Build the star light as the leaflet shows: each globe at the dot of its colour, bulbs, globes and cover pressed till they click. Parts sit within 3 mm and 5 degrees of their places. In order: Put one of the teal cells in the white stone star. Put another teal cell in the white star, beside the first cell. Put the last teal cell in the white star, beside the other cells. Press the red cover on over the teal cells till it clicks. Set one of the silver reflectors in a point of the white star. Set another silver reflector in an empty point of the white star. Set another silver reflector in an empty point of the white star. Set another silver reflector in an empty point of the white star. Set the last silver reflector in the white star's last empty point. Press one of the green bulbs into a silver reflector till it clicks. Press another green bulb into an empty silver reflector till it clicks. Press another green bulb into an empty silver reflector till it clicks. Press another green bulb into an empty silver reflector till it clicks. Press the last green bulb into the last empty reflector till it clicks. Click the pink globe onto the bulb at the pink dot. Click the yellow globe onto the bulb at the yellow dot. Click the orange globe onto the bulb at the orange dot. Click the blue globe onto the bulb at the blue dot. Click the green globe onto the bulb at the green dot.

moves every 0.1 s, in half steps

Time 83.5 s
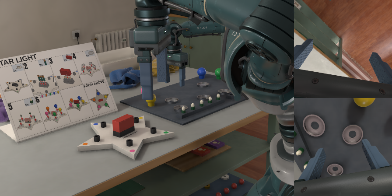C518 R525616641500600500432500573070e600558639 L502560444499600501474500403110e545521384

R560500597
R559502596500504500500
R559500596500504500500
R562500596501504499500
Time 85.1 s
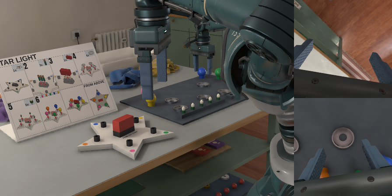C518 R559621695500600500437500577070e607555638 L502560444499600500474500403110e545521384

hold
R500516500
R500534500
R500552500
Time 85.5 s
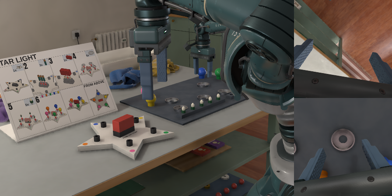C518 R559625695500600500437500578070e607556638 L502560444499600500474500403110e545521384

R500558500
R500552500
R503538500
R501524499
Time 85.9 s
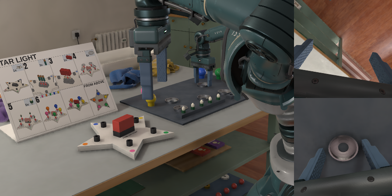C518 R560636695500600500437500578070e604558639 L502560444499600500474500403110e545521384

R500512500
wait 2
R500500500
hold
R500500500500500500460
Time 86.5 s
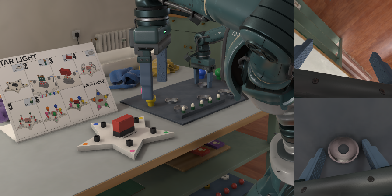C518 R560637695500600500437500578070e604559639 L502560444499600500474500403110e545521384

R500500500500500500460
R500500500500500500460
R500500500500500500460
R500500500500500500490
R500500500500500500490
R500496500500500500490
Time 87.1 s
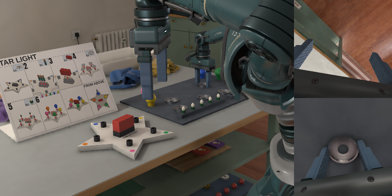C518 R560637695500600500437500578054e604559639 L502560444499600500474500403110e545521384

R500478500
R499456499499500501500
R494430492497500503500
R485416478497500503500
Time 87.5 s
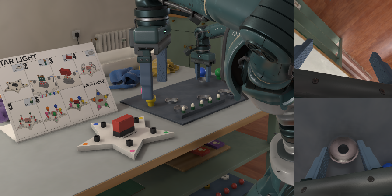C518 R559628694499600500437500578054e606556638 L502560444499600500474500403110e545521384

R471424455496500504500
R454446432496500504500
R442472415494500503500
R437492408494500503500
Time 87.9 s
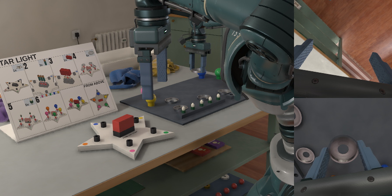C518 R550616681496600497437500578054e611552637 L502560444499600500474500403110e545521384

R436500407496500504500
R437500406496500504500
R437500406496500504500
R436500407496500504500
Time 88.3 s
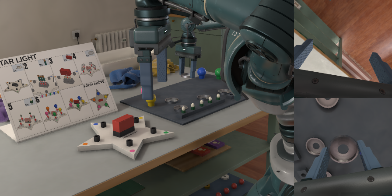C518 R537616661493600495437500578054e610553637 L502560444499600500474500403110e545521384

R436500407495500506500
R437500406495500506500
R437500406496500504500
R437500406496500504500
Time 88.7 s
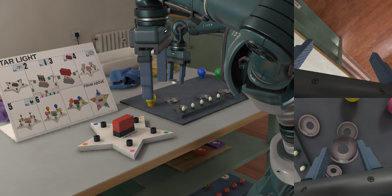C518 R523616642490599492437500578054e603557639 L502560444499600500474500403110e545521384

R436500407496500504500
R436498407496500504500e441526503
R437498406496500504500e438524500
R437498406496500504500e430524497
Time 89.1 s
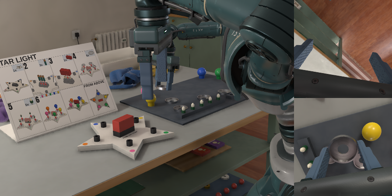C518 R511616624487599490437500578054e591563639 L502560444499600500474500403110e545521384

R439502407496500504500
R437500408496500504500
R437500406496500504500
R437502408496500504500
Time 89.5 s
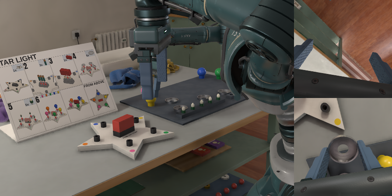C518 R498616604484598487437500578054e574569637 L502560444499600500474500403110e545521384

R443518417497500506500
R452532427
R469538451497498503500
R483536477
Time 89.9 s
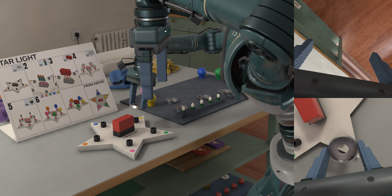C518 R486621587482597486437500578054e561575631 L502560444499600500474500403110e545521384

R495530493499500501500
R499520499
R500512500
R500508500
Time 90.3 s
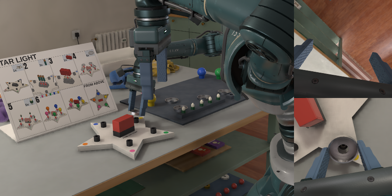C518 R485626586481597485437500578054e561577630 L502560444499600500474500403110e545521384

hold
hold
hold
R500506500
R499514501
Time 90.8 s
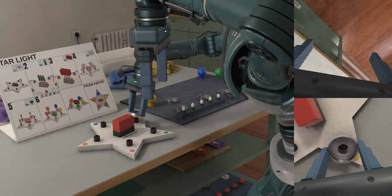C518 R485627586481597485437500578054e561577630 L502560444499600500474500403110e545521384

R500516500
R500512500
R500508500
R499506499
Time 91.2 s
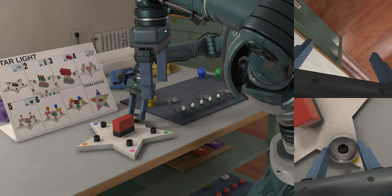C518 R485630586481597485437500578054e561578630 L502560444499600500474500403110e545521384

hold
R497502497
R496500496
R496500496
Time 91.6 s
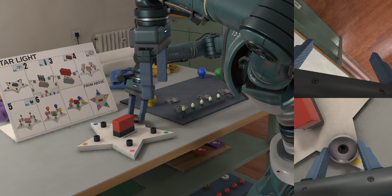C518 R484630585481597485437500578054e561578629 L502560444499600500474500403110e545521384

R497502497505500494500
R499504499511500488500
R500506500512500484500
R501506501513500482500
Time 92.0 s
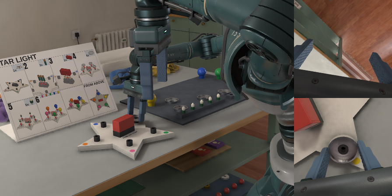C518 R484631585489599491437500578054e556578627 L502560444499600500474500403110e545521384

R501508501513500482500
R499510501513500485500
R500510500509500490500
R500510500505500494500
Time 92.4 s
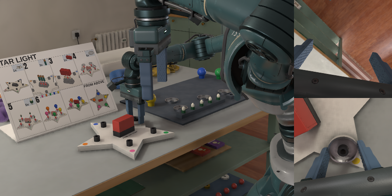C518 R484633585499600499437500578054e549578623 L502560444499600500474500403110e545521384

R500508500
R500506500
R500504500
hold
hold
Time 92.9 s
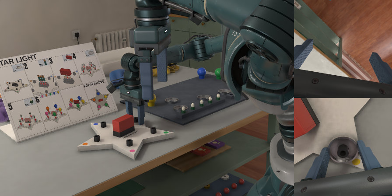C518 R484634585500600501437500578054e549579623 L502560444499600500474500403110e545521384

R500504500500500500516
hold
hold
hold
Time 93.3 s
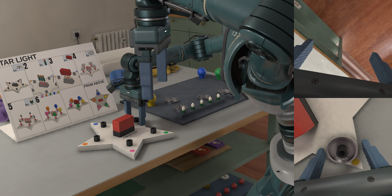C518 R484634586500600501437499578070e549579623 L502560444499600500474500403110e545521384

R503492497499502499500
R504472498499506499500
R507444507500512500500
R516426518501520501500
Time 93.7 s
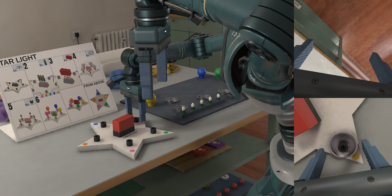C518 R485628586501600500441500580070e549576624 L502560444499600500474500403110e545521384

R537430533500524500500
R559448551500526500500
R574472564500528500500
R580488569499528499500
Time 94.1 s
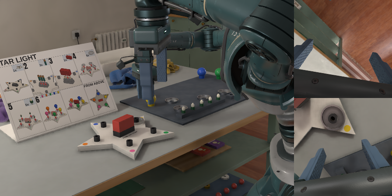C518 R496617596500600500457499590070e561571632 L502560444499600500474500403110e545521384

R583498569500528497500
R584500571501528499500
R584502571500530500500
R583500572500530500500
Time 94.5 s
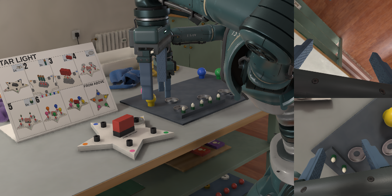C518 R514617610500600500477500597070e584566639 L502560444500600501474500403110e545521384

R583500572499528499500
R582500571499528499500
R583500569500528500500
R584500571501528499500
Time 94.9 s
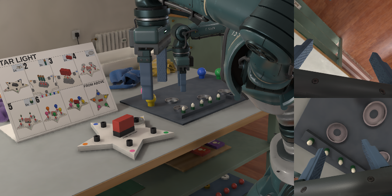C518 R532617625500600500498500600070e605556638 L502560444499600501474500403110e545521384

R583500572501528499500
R583502572500528500500e576458472
R583500572500528500500
R583500572500528500500
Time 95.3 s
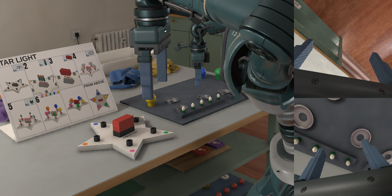C518 R550617641500600500519500598070e622546633 L502560444499600500474500403110e545521384

R584500571500528500500
R583500569500528500500
R580502569500528500500
R577506567501526499500
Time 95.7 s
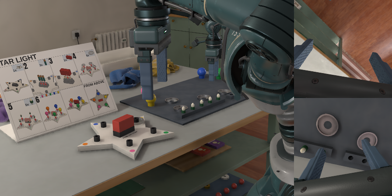C518 R567617656500600500539501592070e632539626 L502560444499600500474500403110e545521384

R564512555501522499500e518496486
R546518539500516500500
R525518523500510500500
R510514509501506499500
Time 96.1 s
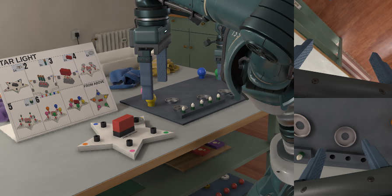C518 R578620664500600500550501586070e635539624 L502560444499600500474500403110e545521384

R501510501
R500504500
hold
hold
hold
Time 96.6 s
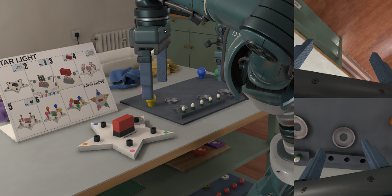C518 R578621665500600500551500586070e635539624 L502560444499600500474500403110e545521384

R501518499
R503536500
R504550501
R503552503
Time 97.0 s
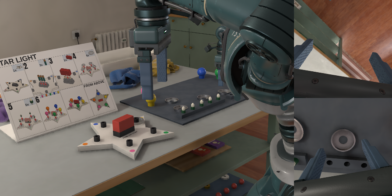C518 R578626665500600500551500586070e633540626 L502560444499600500474500403110e545521384

R501548501
R500540500
R500526500
R500514500
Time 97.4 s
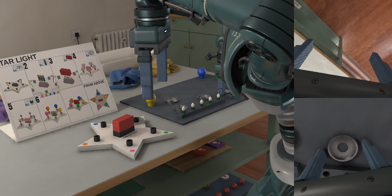C518 R579636665500600500551500586070e630541628 L502560444499600500474500403110e545521384

hold
hold
hold
R500500500499500501460
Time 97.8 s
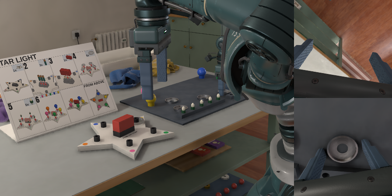C518 R579637665500600500551500586070e630542628 L502560444499600500474500403110e545521384

R500500500499500501460
R500500500500502500460
R500500500500500500460
R500500500500500500490
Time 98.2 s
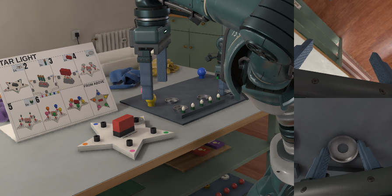C518 R579637665500600500551500586054e630542628 L502560444499600500474500403110e545521384

R500500500500500500490
R500488500500500500490
R500466500501500501500e519496488
R496442496
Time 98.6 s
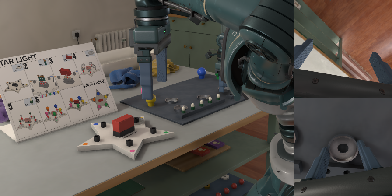C518 R579634665500600500551500586054e632541627 L502560444499600500474500403110e545521384

R488422486503500503500
R476420467502500504500
R459436444502500504500
R447462425502500504500
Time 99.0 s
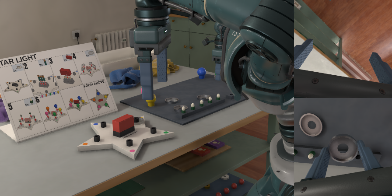C518 R572617656496600503552500586054e636537623 L502560444499600500474500403110e545521384

R437484414502500504500e496504504
R433496410502500504500
R433500410502500504500
R434500409502500504500
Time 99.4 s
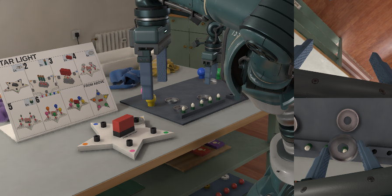C518 R558616637494600505552499586054e633538625 L502560444499600500474500403110e545521384

R433500410500500506500
R433500410502500507500
R434500411
R434500409502500504500
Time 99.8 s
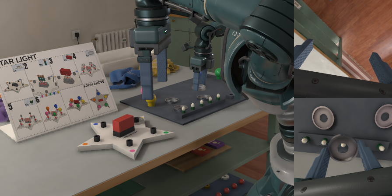C518 R544616618490599506552500586054e623545632 L502560444499600500474500403110e545521384

R433500410503500506500
R433500410503500506500
R433500410502500504500
R433500410502500504500
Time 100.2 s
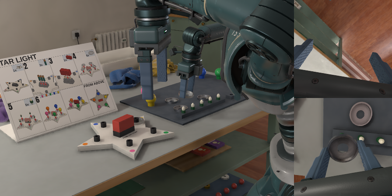C518 R530616599487599508552500586054e601559639 L502560444499600500474500403110e545521384

R434500409503500506500e367564496
R434498409503500506500e363554482
R433498410503500506500e365548467
R434500411502500504500e372542454
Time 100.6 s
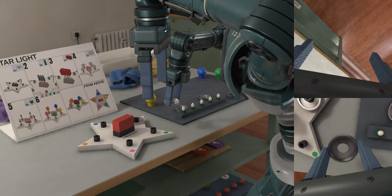C518 R516616580483598511552499586054e572571635 L502560444499600500474500403110e545521384

R433502410502500504500
R437510414502500504500
R444524422503498506500
R459536441
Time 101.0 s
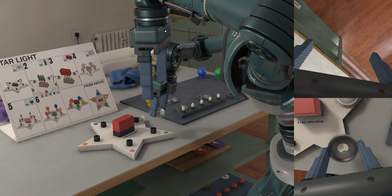C518 R503619563481597513551499586054e549578623 L502560444499600500474500403110e545521384

R477540466500500503500
R491534486500500503500
R498524496
R499516499499500501500
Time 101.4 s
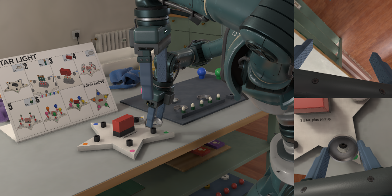C518 R501626560479597513551499586054e546582619 L502560444499600500474500403110e545521384

R500510500
R501506501
hold
hold
hold
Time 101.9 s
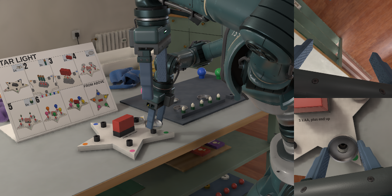C518 R501627560479597513552500586054e546583619 L502560444499600500474500403110e545521384

R500506500
R500512500
R500514500
R500510500
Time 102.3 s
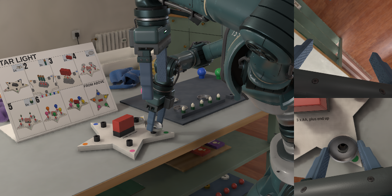C518 R501629560479597513552500586054e547584619 L502560444499600500474500403110e545521384

R499508501
R499506501
R497504500
R496502502
